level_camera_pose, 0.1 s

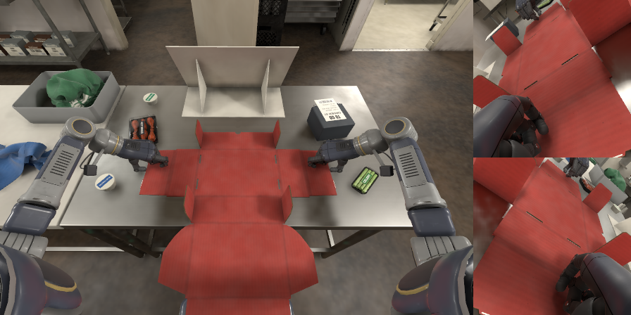R 288 605 372, -10 99 2, -98 -10 17, 29, tips 16 16 107, 16 77 108, 6 44 74, -10 40 66, -21 39 59. L -279 605 374, 11 99 2, -98 11 -17, 29, tips 15 -16 107, 16 -76 107, 6 -44 74, -10 -40 66, -21 -39 60. Base. Head 0 55. Camera 605, 0 82 57, 100 0 0
R572651343490599502402490517029t500500500i500500500m500500500r500500500l500500500 L430651343511599502402511483029t500500500i500500500m500500500r500500500l500500500 B500500500 E500500

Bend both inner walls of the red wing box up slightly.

R572651343490599502402489517029t500501500 L431651343511599502402511483028t501500500i500499501r500500501
